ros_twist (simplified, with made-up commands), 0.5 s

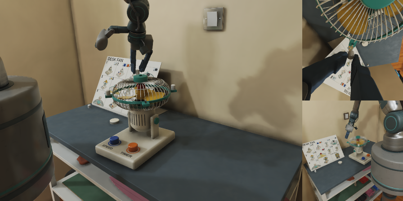R 568 138 269, 12 39 -91, -89 45 7, 15. Base. Camera 72 -680 464, 54 78 -33, 81 -58 -4

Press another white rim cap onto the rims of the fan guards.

twist: {linear: {x: -0.005, y: 0.000, z: -0.002}, angular: {x: 0.00, y: 0.00, z: 0.00}}
gripper: {position: 0.000}
cmd_vel: {linear: {x: 0.000, y: 0.000}, angular: {z: 0.000}}
